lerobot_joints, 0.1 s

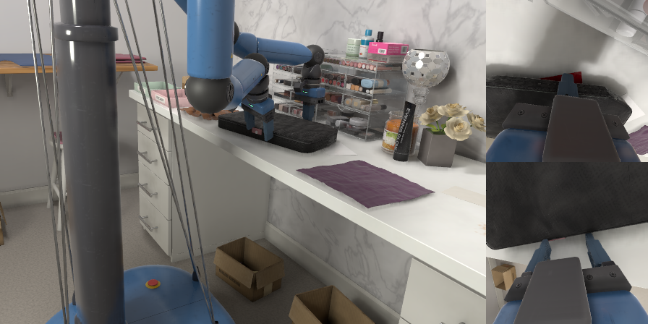R joints -40 -7 107 0 -74 30, 396 47 789, 33 28 -90, 21 -95 -22, 70. L joints -12 37 49 0 -84 23, 635 102 782, 3 0 -100, 20 -98 1, 0. Torso joints 672. Base. Camera -348 -1015 1126, 52 79 -32, 85 -53 6
{"right_j1.pos": -39.7, "right_j2.pos": -6.7, "right_j3.pos": 106.8, "right_j4.pos": 0.2, "right_j5.pos": -74.2, "right_j6.pos": 29.6, "right_grip.pos": 74, "left_j1.pos": -11.7, "left_j2.pos": 36.6, "left_j3.pos": 48.9, "left_j4.pos": -0.3, "left_j5.pos": -84.0, "left_j6.pos": 23.4, "left_grip.pos": 0, "t1.pos": 671.8, "forward.pos": 0.0, "left.pos": 0.0, "turn_left.pos": 0.0}

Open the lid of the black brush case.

{"right_j1.pos": -41.4, "right_j2.pos": -8.2, "right_j3.pos": 108.3, "right_j4.pos": -2.0, "right_j5.pos": -72.5, "right_j6.pos": 29.1, "right_grip.pos": 42, "left_j1.pos": -11.9, "left_j2.pos": 36.0, "left_j3.pos": 49.6, "left_j4.pos": 0.1, "left_j5.pos": -85.2, "left_j6.pos": 23.4, "left_grip.pos": 4, "t1.pos": 671.7, "forward.pos": -0.1, "left.pos": -0.2, "turn_left.pos": 0.0}
